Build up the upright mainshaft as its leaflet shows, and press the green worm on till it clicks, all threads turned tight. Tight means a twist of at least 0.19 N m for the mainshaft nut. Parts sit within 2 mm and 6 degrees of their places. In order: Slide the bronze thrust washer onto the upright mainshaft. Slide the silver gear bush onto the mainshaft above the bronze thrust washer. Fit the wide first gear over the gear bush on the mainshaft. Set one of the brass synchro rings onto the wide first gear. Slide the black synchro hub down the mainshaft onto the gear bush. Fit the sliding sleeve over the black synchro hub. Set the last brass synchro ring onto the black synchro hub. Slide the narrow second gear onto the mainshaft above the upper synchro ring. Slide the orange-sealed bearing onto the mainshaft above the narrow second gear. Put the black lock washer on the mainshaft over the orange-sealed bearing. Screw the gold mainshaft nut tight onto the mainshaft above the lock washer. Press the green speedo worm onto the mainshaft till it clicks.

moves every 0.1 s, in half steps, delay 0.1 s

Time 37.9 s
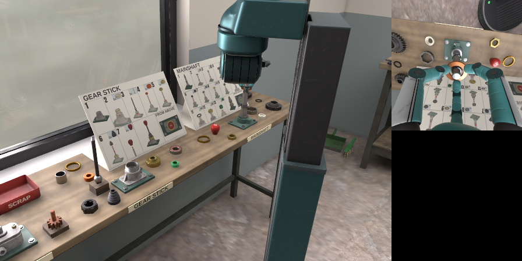C528 R565642626500600500408500461033t500476650i522513651m478513651e543600555

R500572500
R500566500
R500552500
R499538498
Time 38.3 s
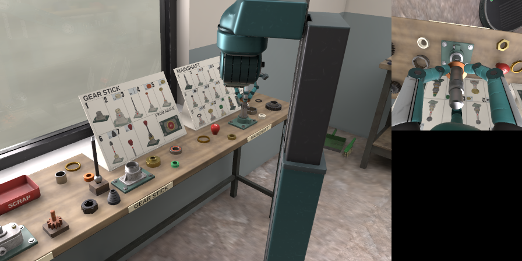C528 R565656626500600500408500461033t500476650i522513651m478513651e542603553

R500528500
R500524500
R502514499
hold
